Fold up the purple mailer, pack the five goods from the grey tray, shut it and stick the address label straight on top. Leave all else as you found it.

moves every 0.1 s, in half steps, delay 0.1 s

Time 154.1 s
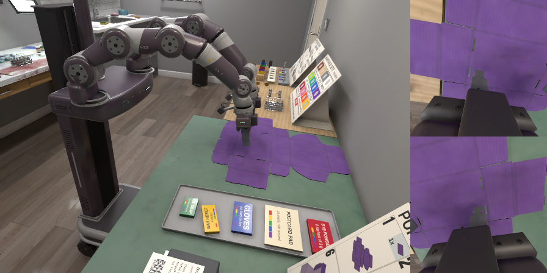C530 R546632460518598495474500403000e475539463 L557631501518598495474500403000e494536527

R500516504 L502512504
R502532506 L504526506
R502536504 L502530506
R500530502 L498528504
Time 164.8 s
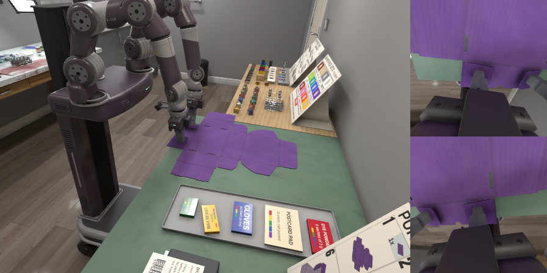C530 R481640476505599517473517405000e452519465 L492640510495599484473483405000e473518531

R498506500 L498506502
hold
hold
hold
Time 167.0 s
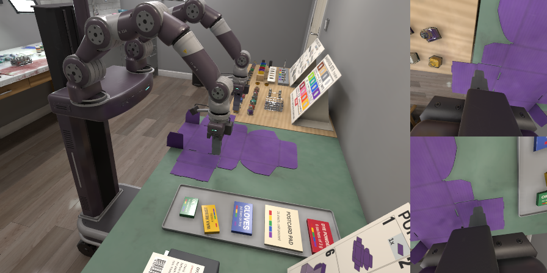C530 R517627434500600502473502404000e465525447 L544626526499600499472499404000e492526540

R516560493 L518562497502500496500
R504536498498500498500 L502536500
R498518498 L498518502
R496512500 L498512502
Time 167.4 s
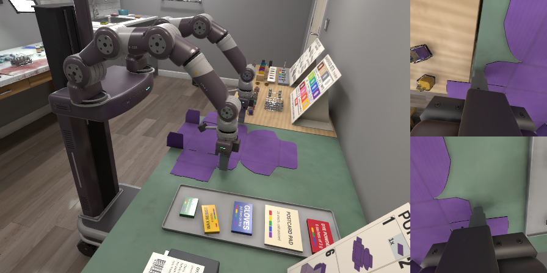C530 R522640432500600501473501404000e471537445 L550639525500600500472500404000e498537538

R500510500 L500510502
R500510500 L500508500
L498504500
hold
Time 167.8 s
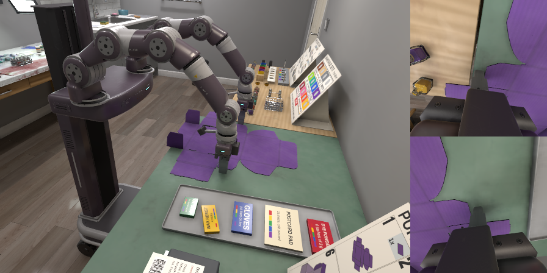C530 R522643432500600501473501404000e472539445 L550642526500600500472500404000e499539538

hold
R498504502 L502502502
R498506506 L504502504
hold
hold
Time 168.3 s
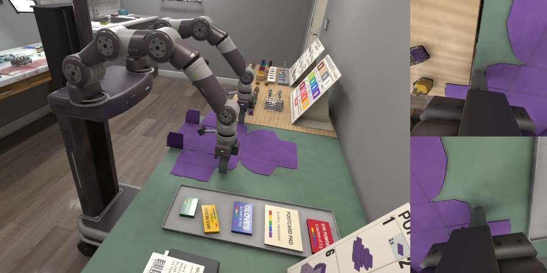C530 R522643432500600500473500404000e472539445 L550642526500600500472500404000e499540538

R499504510 L500500498
R499502514 L500500494
R501502516 L498500492
R501502514 L495500490
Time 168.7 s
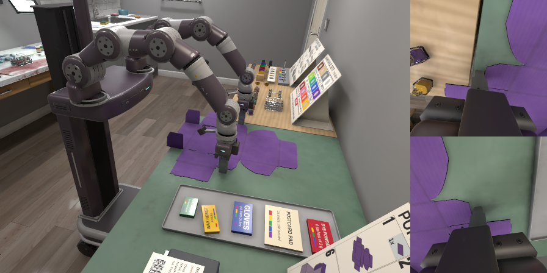C530 R522643433500600500473500404000e472539446 L550642525500600500472500404000e499540538

R501502510 L495500490
R501500510 L496500492
L496498492
R500498508 L496496492
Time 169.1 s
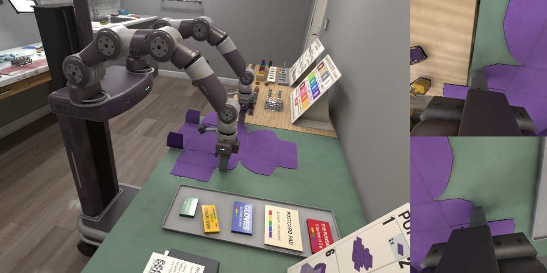C530 R523643434500600500473500404000e473539447 L550642524501600501472501404000e499540537

R500492508 L496490492
R501486510 L496484492
R501476512 L495478490
R503470514 L493472488
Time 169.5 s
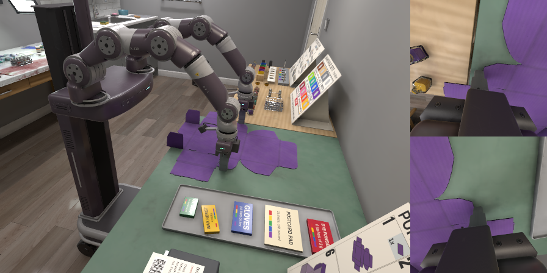C530 R523642435500600499473499404000e472538447 L550640524501600501472502404000e498538537

R503468516 L493468484
R505468518 L493468480
R505472522 L491472478
R505478520 L491478480496500502500
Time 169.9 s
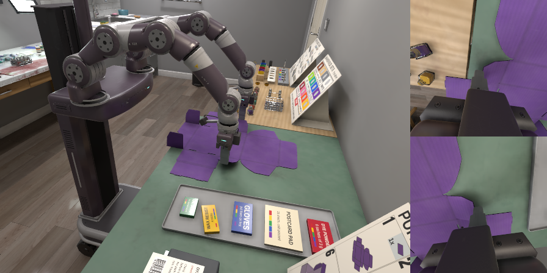C530 R523635437500600499473499404000e471533449 L550633522501600501472501404000e496534536

R500490502508500498500 L498492500492500504500
R493506480514500495500 L503508520488500505500
R491524472516500495500 L507524528484500503500
R491536476516500495500 L505536524482500503500
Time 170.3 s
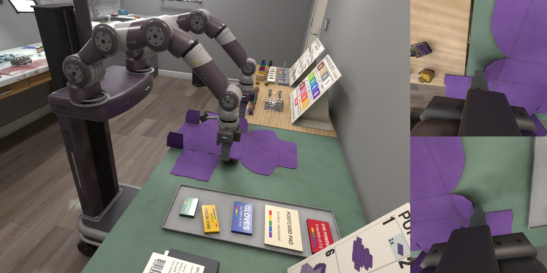C530 R523633436501600504473505404000e470532447 L550632522499600496472496404000e496533538

R493538488516500495500 L501538512484500505500
R498532502514500495500 L498532500486500505500
R503518512 L495518488
R505502520502500498500 L491502482
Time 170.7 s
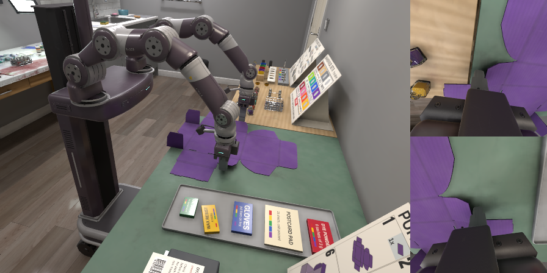C530 R523641434504599516473517405000e471538441 L550640525495599485473484405000e500540543

R503484520 L491484482
R501474520 L491474482
R503472524 L491472478
R506472530 L489474473
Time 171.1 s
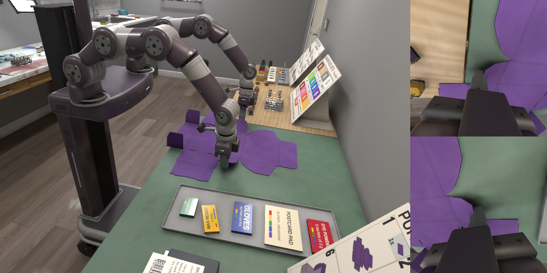C530 R524639437505598517473517405000e470536443 L550637521496599484473483405000e499538542

R508472540 L486474463
R510476548 L484476455
R513480549 L485478451
R513486553 L483484449
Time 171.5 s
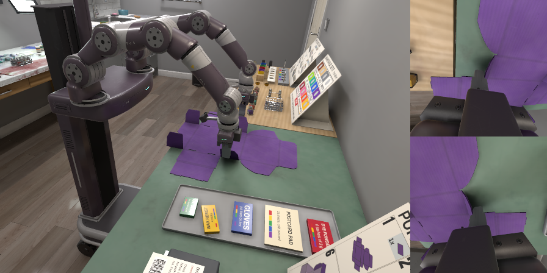C530 R526633444505598517473517405000e470532447 L547631514495599484473483405000e496533538

R513496555 L481496447
R513508553 L481508447
R512520547 L486522455
R512528537 L488530463
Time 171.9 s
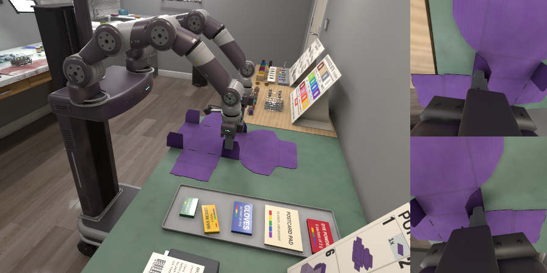C530 R529633457504599517473517405000e472534455 L544631501495599484473483405000e494535530

R507532526 L491532474
R503532516 L493532486
R498524508 L496524496
R498514502 L496514500
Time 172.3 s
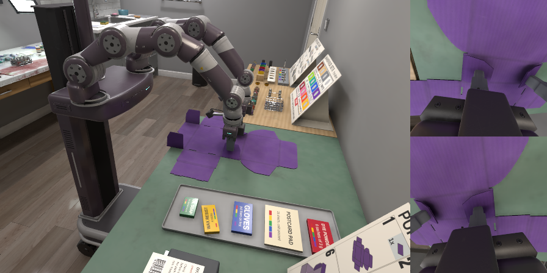C530 R531640462504598517473517405000e475539457 L542639496495599484473483405000e495539527

R498506500 L498506500
R498506498 L498506500
hold
hold
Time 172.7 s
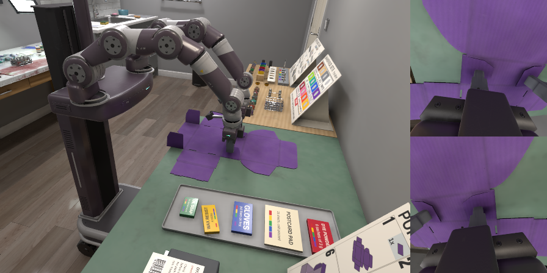C530 R531641463505598517473518405000e475540457 L542640496496599484473483405000e495540527

hold
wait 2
R498464498498500500500 L498464502502500500500
R496422496494500500500 L498422504504500500500
R487400489494500500500 L497400514506500498500
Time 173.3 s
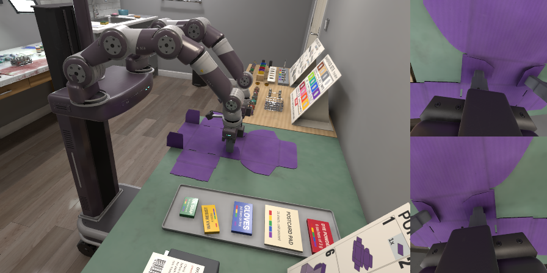C530 R531636462505599516473517405000e473534458 L543635496495599485473484405000e493534527

R475408475494500502500 L492408532508500498500
R459438452492500502500 L491438561508500498500
R446472431492500502500 L492470587506500500500
R440492421494500504500 L491490599506500500500
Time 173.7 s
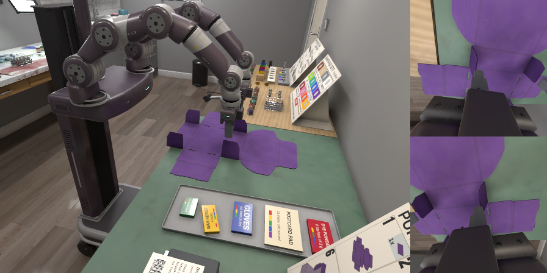C530 R526621456504599512473512405000e467524456 L541619504498599489472489405000e489524531

R436498419494500504500 L489498601508500500500
R434500419492500502500 L487500603508500500500
R434500419492500502500 L487498603508500498500
R434502419492500504500 L487500603508500498500
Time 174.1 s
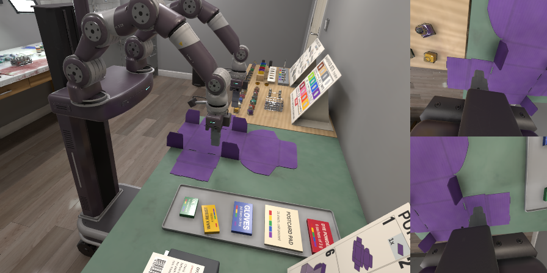C530 R511620437503600507473507404000e458516446 L539619528498600494472493404000e487517544

R436508421492500504500 L491506601508500498500
R446526427492500502500 L495526590508500500500
R459550436494500502500 L498548576506500500500
R476574455494500502500 L503572550506500498500
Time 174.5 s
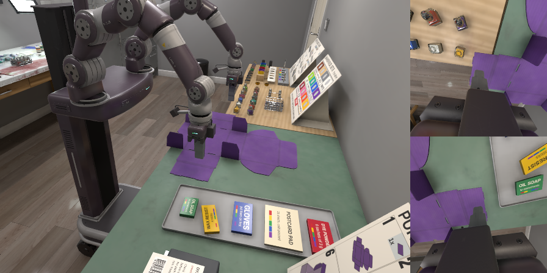C530 R499625420501600503473503404000e455518438 L538623549499600498472498404000e489519553

R489584477 L503586526
R497564490 L501566512
R498538498 L498536504
R496520500 L496518502
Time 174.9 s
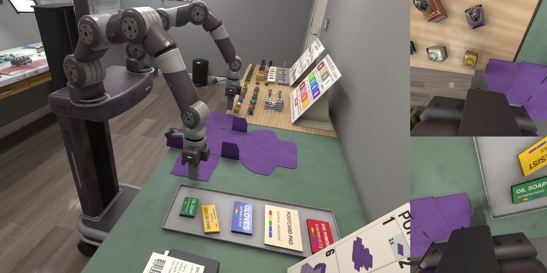C530 R497639415500600501473501404000e459526434 L539638554499600500472500404000e493527555

R496512500 L496512502
R498510500 L498510500
R500508500 L500508500
R500504500 L500504500
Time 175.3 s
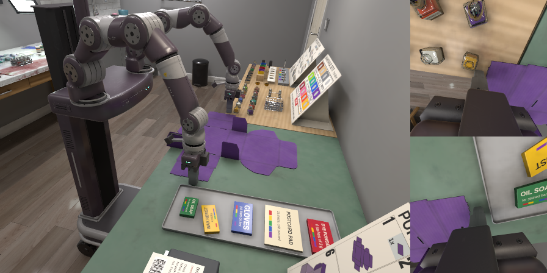C530 R497643415500600500473500404000e460529434 L538641554500600500472500404000e495530555

hold
hold
R502504506 L496500496
R507502512 L492500492
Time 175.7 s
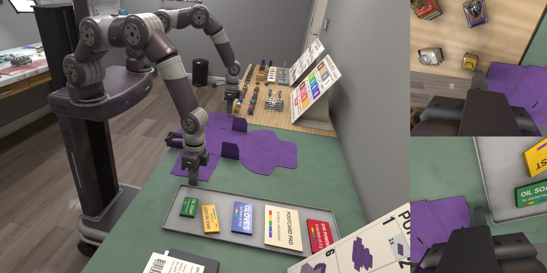C530 R497643415500600500473500404000e460529434 L538642554500600500472500404000e495530555

R507502516 L491500490
R505502514 L493500490
R503502510 L496500492
R503502510 L496500492
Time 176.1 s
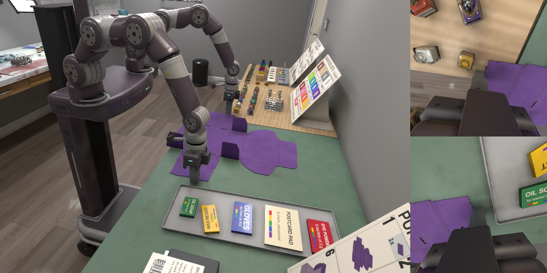C530 R498643417500600500473500404000e461529435 L537642552500600500472500404000e494530554

R500500508 L496498494
R500498508 L496496496
R500494508 L498492496
R500486508 L496486494
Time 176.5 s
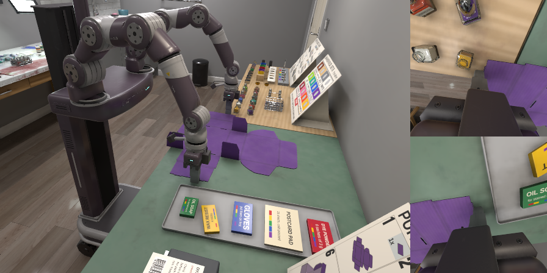C530 R498643418500600499473499404000e461529436 L537642552501600501473501404000e494529553

R501476510 L494478492
R501470512 L493470488
R501466516 L493466484
R503466520 L493466480
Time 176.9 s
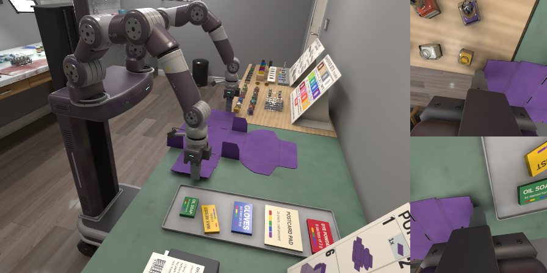C530 R499639419500600499472499404000e460526437 L537637551501600501473501404000e492526553

R505468526 L491468476
R506472530 L491472472
R506476532508498498500 L490478468494500502500
R506484530512498497500 L491484472488500505500
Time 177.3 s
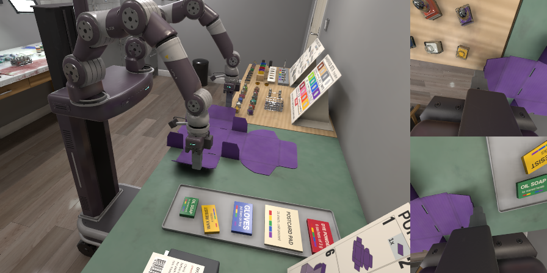C530 R500631422500600499472499404000e458520440 L536629548501600501473502404000e489521551

R498494506518500493500 L496494494480502503500
R491508480523500487500 L505506520472502501500
R488524463525498483500 L510524538470500498500
R486542459523498483500 L510542542470500496500
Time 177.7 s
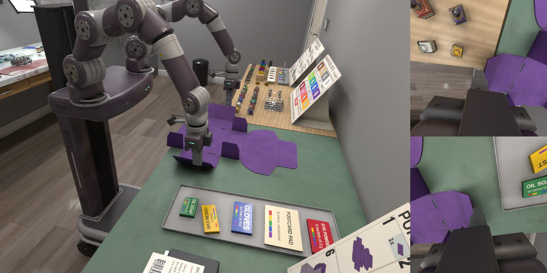C530 R500629423506599511473512404000e455519437 L536628547499599488472488405000e489520555

R488552471521498483500 L508552532474502497500
R493552484519498485500 L503550518478502497500
R496532492512500491500 L500530508486500497500
L500508504
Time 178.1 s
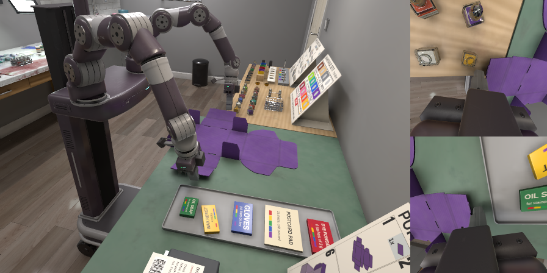C530 R498640416517595528477531408000e454530425 L537638553500595468471470409000e494530566

hold
L498498500500500500500
hold
R500498502 L498498498
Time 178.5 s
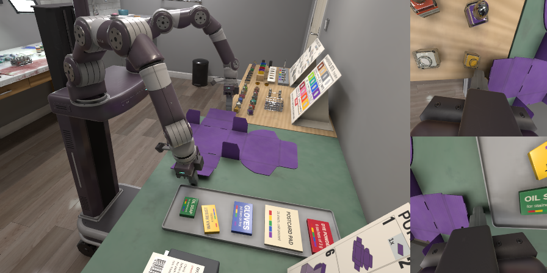C530 R498641416518594529477533408000e454531424 L538640554501594466471468410000e494532567

R505498514502498498500 L495498486498500500500
R507496526 L491496476496500500500
R507488524504500498500 L491486476496502500500
R505478520506500496500 L493476480494502498500
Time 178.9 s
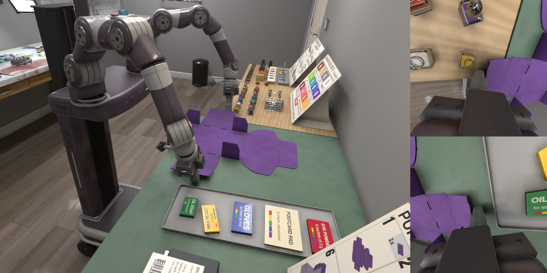C530 R499641419519594530478534408000e455530425 L537639551501594465471466410000e494531566

R503474522506498496500 L491474478492500498500
R503474526508498496500 L491476476492500500500
R506478530508498496500 L489478473492502502500
R505478528506498498500 L491476474494502500500
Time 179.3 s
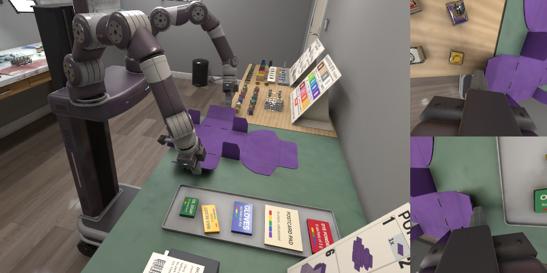C530 R500635423522592533479538410000e453527427 L536634547502592461471463412000e492527564

R505466526 L491466474496502500500
R505454526 L491454474
R506448530 L491448472
R508446534 L488448467
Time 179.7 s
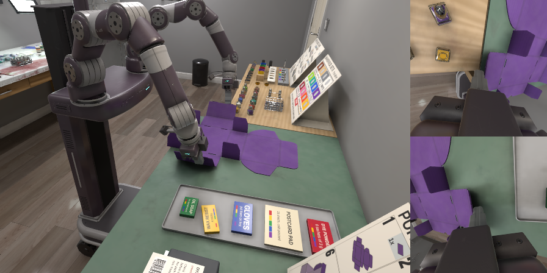C530 R502628428523591536480540411000e452522431 L534626541501591458470460413000e489522562

R512446541 L486448459
R513448549502500498500 L485450451
R515456557 L483456445
R517464563 L481462439
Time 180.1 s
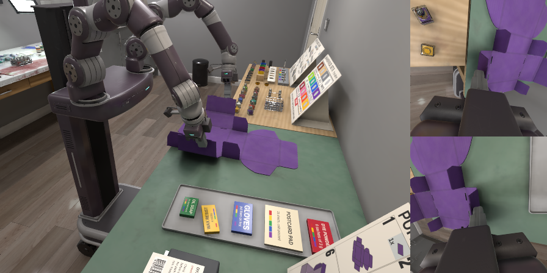C530 R504617437523591536480540411000e449513439 L532615532501591458470461413000e483514556

R517472565 L479472435496500500500
R517480565504498498500 L479482435494500500500
R517490563506498496500 L481492439494502500500
R515496557506500496500 L483496443494502500500
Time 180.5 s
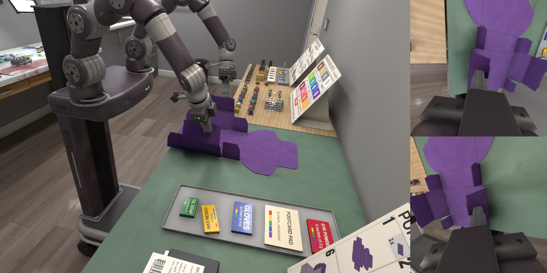C530 R508611452523590536481541411000e448509447 L528609518501590457470459414000e478509549

R508498536 L488498465
hold
hold
R498498500
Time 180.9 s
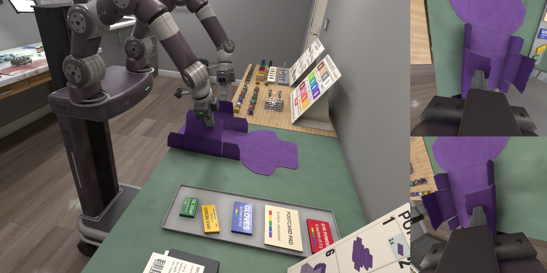C530 R510610460525589538481543412000e449509451 L525609510501589455469457415000e477509546

R498494496 L500496504
R493476476492500498500 L507476522506498494500
R488456455484502497500 L516456541513498487500
R483448445478504497500 L517450553517496485500
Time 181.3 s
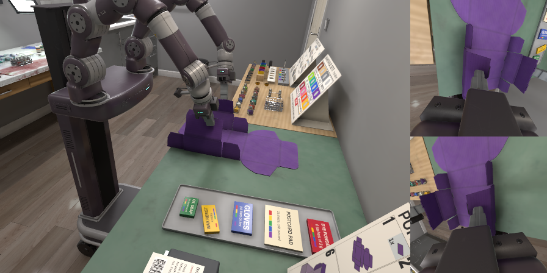C530 R510608457525590536482541411000e447508450 L526607512503590456469459414000e475507547

R477456451474502497500 L510454548521494485500
R465478488476480499500 L494474494521496489500
R451496527482456501540 L477494437520498495540
R444506543484446503540 L469500411518496499540
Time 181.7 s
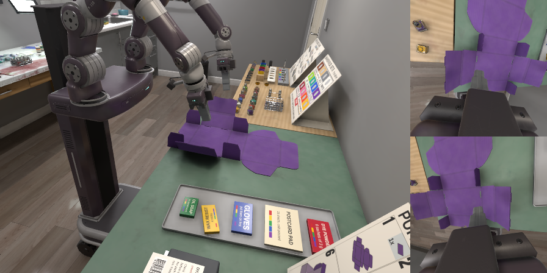C530 R505600449527594522487526404000e439501452 L528598518513594469468475409000e468501547

R442506547484446505540 L467504412518496499540
R440504549486446505540 L468518418516498497540
R442506547486446503538 L468538430516498497540
R444514545486444503500 L478564455516496499525
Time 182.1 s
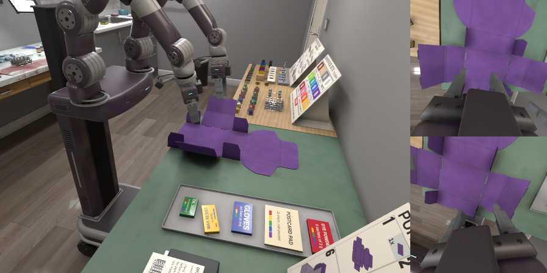C530 R491601460515597519532514406090e432497459 L521602497516598485470490405080e466503531

R448524543486444503500 L485586479514496499500
R458540532486446505500 L490596493510498499500
R469554522486446503500 L492598498
R479564511486446503500e516512507 L494598500500500498500e538554466
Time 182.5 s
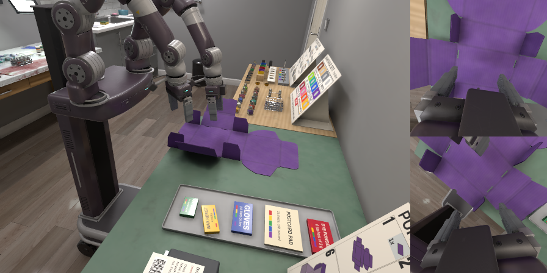C530 R482607467507599514564506423090e432498462 L518618492516599495472500404094e471511523

R486566503486446503500 L496592502
R492568500486446503500 L496566502
R494568500486450503500 L498538504
R494568500490466501500 L498520504
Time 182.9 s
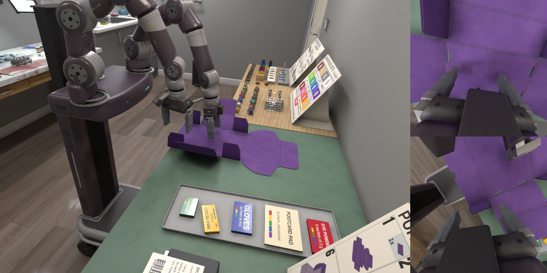C530 R479622468501600505590501456090e441506465 L518637491517599496472500404094e478523517

R496566502496482498500 L498512504
R498552500 L498510502
R498536500 L500510502
R500518500 L500512502
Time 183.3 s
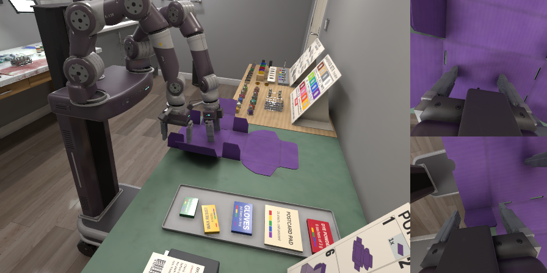C530 R478637468500600501596500473090e450515466 L518640492517598495472500404094e479525516

R500506500
R502500500500500500500
R500498500
R500498500
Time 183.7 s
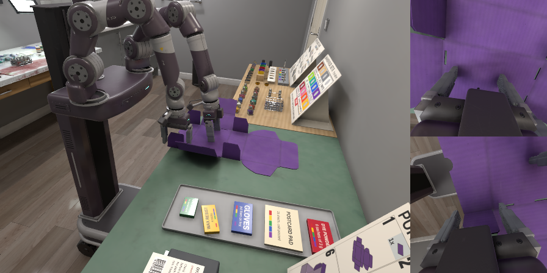C530 R478639468500600501596500473090e452517466 L518640492517598495472500404094e479525516

R508498494
R513500489
R514500491
R512498495
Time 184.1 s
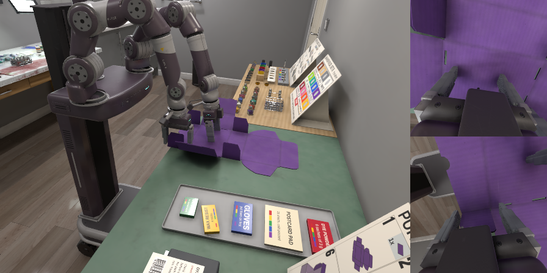C530 R479639467500600501596500473090e453517466 L518640492517598495472500404094e479525516

R512490497 L498512502500500500500
R512482497 L498512502
R512474497
R512470497
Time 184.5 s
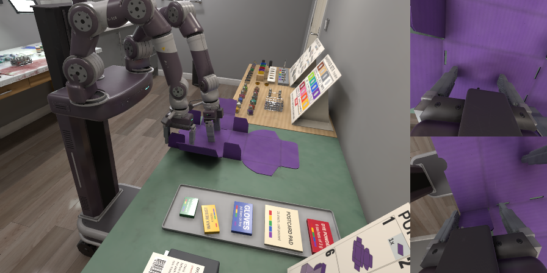C530 R481638466499600501596501473091e452517465 L518640492517598496473500404094e479525516

R518466497
R524464495
R530466492
R538468492
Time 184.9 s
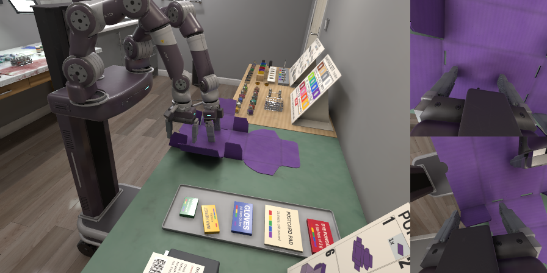C530 R484631466499600501596501473091e450513465 L518640491517598495473500404094e479525516

R544472492
R546478490
R546486490
R548494490
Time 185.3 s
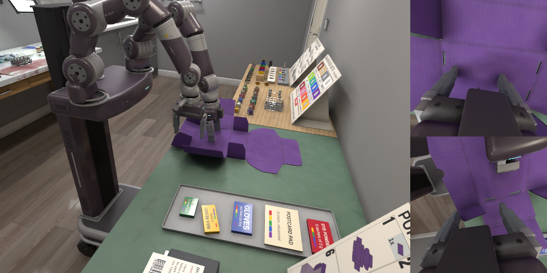C530 R491624464498600501596502473092e451511463 L518640491518598495473500404094e479525516

R549502487
R547512488
R540518490
R532524490
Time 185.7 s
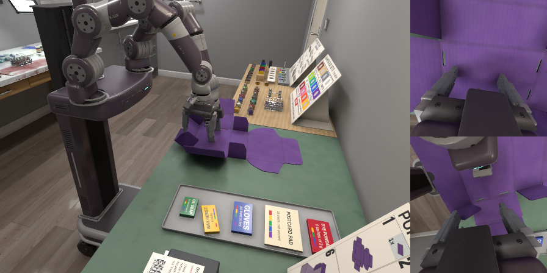C530 R501622462496600501596504472092e456515462 L518640491518598495473500404094e479525516

R522528493
R516530495497498490500
R508530498
hold
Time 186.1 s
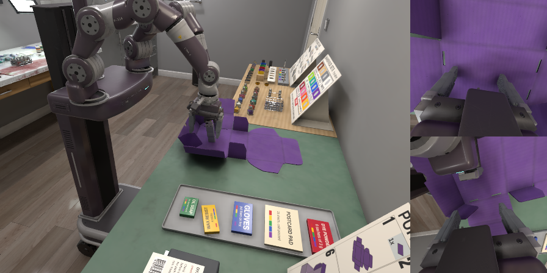C530 R505622460496600501596504473090e458516462 L518640491518598495473500404094e479525516

hold
hold
R512520497
R526512495
